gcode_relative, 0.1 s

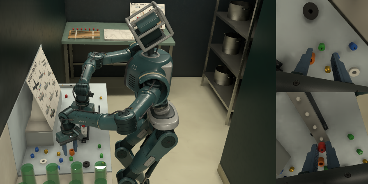R 390 197 114, 0 -1 -100, -97 25 0, 17. L 448 343 60, -1 0 -100, 86 51 -1, 41. Base. Camera 311 1461 1043, -13 -86 -50, -99 12 6

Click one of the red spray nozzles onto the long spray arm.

T1 G91 G1 X0.4 Y-0.3 Z-4.0 A0.0 B0.0 C0.0 S0.0
